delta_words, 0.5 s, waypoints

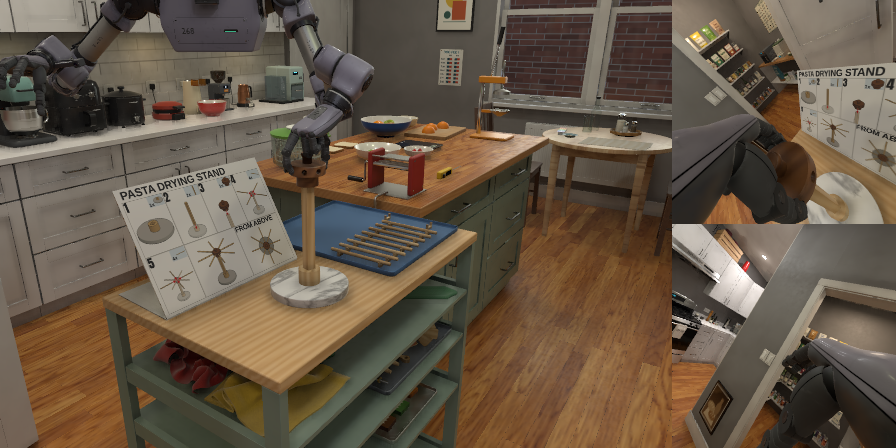R -700 141 1225, 10 78 -62, -9 -61 -79, 96, tips 15 -12 123, 26 105 124, 5 106 125, -16 106 122, -40 102 103. L -63 284 1168, -4 100 1, 85 3 53, 73, tips 15 -6 125, 25 -94 126, 5 -93 125, -12 -43 56, -28 -40 51. Base. Camera 592, 0 34 94, 100 0 0

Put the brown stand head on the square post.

R right 0t500500500i500500500r500500500 L down 13 tipaway 0 close 15t502472497i499518501m500513499r500500500l500501501
